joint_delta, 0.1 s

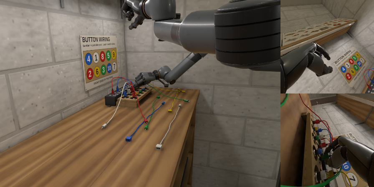R joints 55 56 -96 61 50 42 -6, 725 -275 930, 76 22 -61, 15 86 50, 0, tips 10 36 122, 25 59 125, 6 45 63, -14 43 57. L joints 15 78 -19 138 -4 -24 82, 541 122 1290, 71 -42 -57, -49 30 -82, 12, tips 16 -27 124, 25 -66 125, 6 -44 75, -13 -40 67. Torso joints 743. Base. Camera 152 841 1226, 42 -87 -27, -90 -43 -2

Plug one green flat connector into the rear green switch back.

R483510526523509497456500t509519494i498479491m500500500r500500500 L499500501500500500500501i500500500m500500501r500500500 B500500500
